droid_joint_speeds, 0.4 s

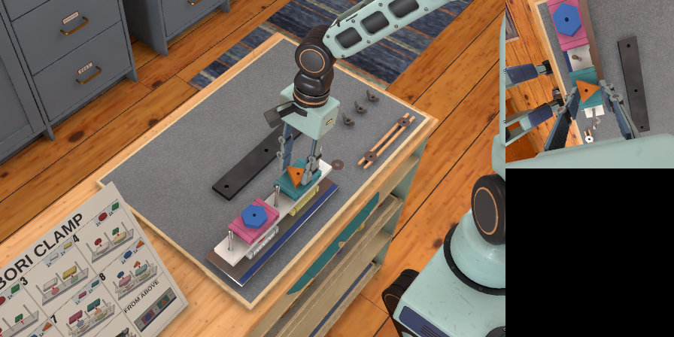R joints 40 24 46 124 -15 40 -75, 416 33 130, 0 12 -99, 100 1 0, 44. Torso joints 311. Base. Camera -1 648 1064, 40 -47 -79, -75 -66 0

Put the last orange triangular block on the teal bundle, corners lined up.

[0.00, 0.00, 0.00, 0.00, 0.00, -0.01, 0.00, 0.54, 0.000, 0.000, 0.000, 0.000]
